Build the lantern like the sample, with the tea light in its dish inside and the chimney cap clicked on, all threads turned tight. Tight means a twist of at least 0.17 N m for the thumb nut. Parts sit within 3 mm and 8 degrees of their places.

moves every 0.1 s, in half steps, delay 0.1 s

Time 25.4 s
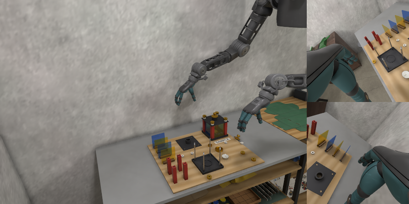C524 R538645573500600500405501468096t515488623i521606624m504606625r487607622e637577625 L599638473500600500594500533096t515512623i521394624m504394625r487393622e713584471

hold
R498498500
R491486495502498502500
R479466487503496504500
R465442477503496506500e480496483
R453418470505494509500e471492476
R445392461508492513500e461488471
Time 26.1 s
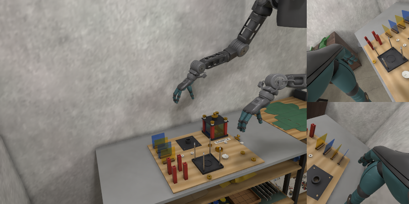C524 R533639571498600502406498466096t515488623i521606624m504606625r487607622e635577623 L599638473500600500594500533096t515512623i521394624m504394625r487393622e713584471

R437368460510490515500e454482468
R435344457510490517500e446478463
R439322460512490520500e441470458
R444302463514492520500e437464456
R450288469511496522500e433454453
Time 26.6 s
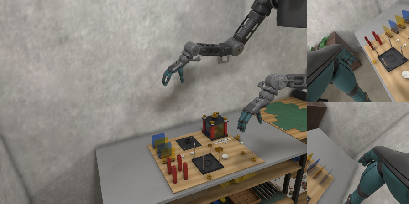C524 R517602560483598510410488458096t515488623i521606624m504606625r487607622e623572614 L599638473500600500594500533096t515512623i521394624m504394625r487393622e713584471

R459282477509498521500e431446455
R470280486505500521500e433436457
R477286491501502520500e434428461
R482292498496506518500
R486302500490506517500
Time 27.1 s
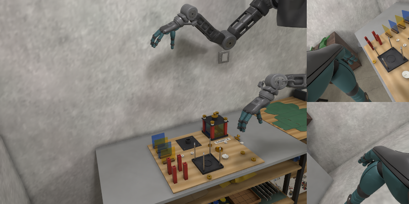C524 R507545555464592515414474455096t515488623i521606624m504606625r487607622e605557602 L599638473500600500594500533096t515512623i521394624m504394625r487393622e713584471

R489310505486506516500
R495318507484506514500e452406484
R503324510482506512500e457402490
R510332515480506512500e467406494
R516344516480504512500e475410493
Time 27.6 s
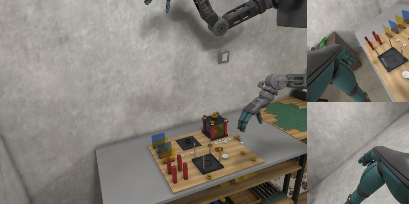C524 R504496556453588506416458464096t515488623i521606624m504606625r487607622e592533596 L599638473500600500594500533096t515512623i521394624m504394625r487393622e713584471

R522354517483502510500e482416496
R528366518483502508500e487418494
R532380518483502508500e492430497
R530396516485502508500e496438503
R528412516487502506500
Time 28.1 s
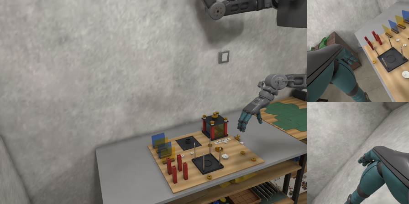C524 R510458560446584493419447475096t515488623i521606624m504606625r487607622e587510595 L599638473500600500594500533096t515512623i521394624m504394625r487393622e713584471

R526428514491502505500
R523446511492500503500
R515464508
R507480505498500502500
hold
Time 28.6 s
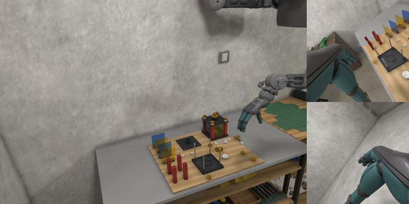C524 R516440563443581487421442480096t515488623i521606624m504606625r487607622e587499595 L599638473500600500594500533096t515512623i521394624m504394625r487393622e713584471

hold
hold
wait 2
R500508500e500506502 L500506500e500510500
R500518500e500518502 L500518500e500520500
R500530500e500530502 L500530500e500532500
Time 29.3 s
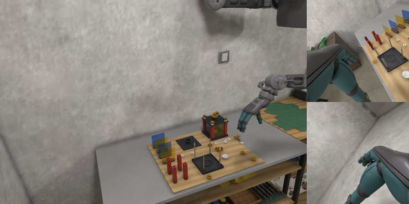C524 R516441563443581487422441480096t515488623i521606624m504606625r487607622e587499595 L599639473500600500594500533096t515512623i521394624m504394625r487393622e713585471

R500538500e500538500 L500540500e500538500
R500550500e500550502 L500550500e500542500
R500554500e500552502 L500554500e500542502
R500548500e500548502 L500548500e500542502
R500540500e500542500 L500542500e500542500
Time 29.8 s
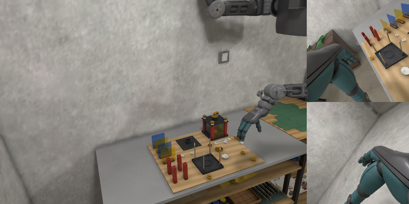C524 R516453563443581487422441480096t515488623i521606624m504606625r487607622e587511596 L599651473500600500594500533096t515512623i521394624m504394625r487393622e712594471

R500540500e500540500 L500540500e500542500
R500540500e500540500 L500540500e500542500
R500542500e500542500 L500540500e500542500
R500540500e500540498 L500540500e500542498
R500540500e500540500 L500540500e500542498
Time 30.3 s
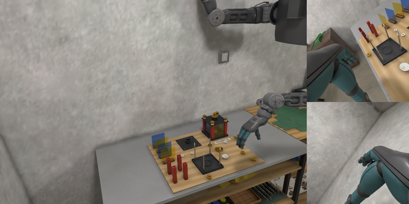C524 R516463563443581487422441480096t515488623i521606624m504606625r487607622e587522596 L599662473500600500594500533096t515512623i521394624m504394625r487393622e713605471

R500540500e500540500 L500542500e500542500
R500542500e500542500 L500542500e500542500
R500542500e500542500 L500540500e500542500
R500542500e500542500 L500540500e500542500
R500542500e500542500 L500542500e500542500
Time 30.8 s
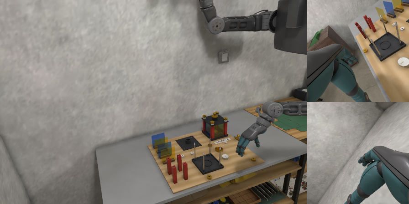C524 R516474563443581486422441480096t515488623i521606624m504606625r487607622e587533596 L599673473500600500594500533096t515512623i521394624m504394625r487393622e713616471

R500540500e500540500 L500542500e500542500
R500540500e500540500 L500540500e500542500
R500534500e500534498 L500534500e500542500
R500524500e500524498 L500524500e500536498
L500512500e500520498
